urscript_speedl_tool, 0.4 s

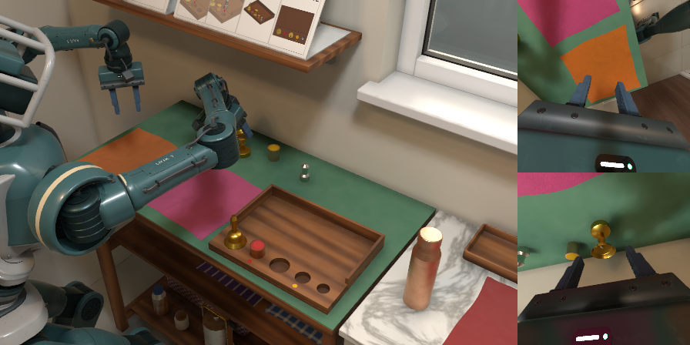R -77 884 1387, 31 87 38, -78 0 63, 76. L -367 773 1328, 0 100 0, -97 0 -22, 44. Base. Camera 983, -1 60 80, 100 2 0

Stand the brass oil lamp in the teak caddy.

speedl(in_tool([-0.001, -0.001, 0.082, 0.00, 0.00, 0.00]), a=5) # right
rq_move(79) # right
speedl(in_tool([0.000, 0.000, 0.000, 0.00, 0.00, 0.00]), a=5) # left
rq_move(152) # left
set_base([0.000, 0.000, 0.000])
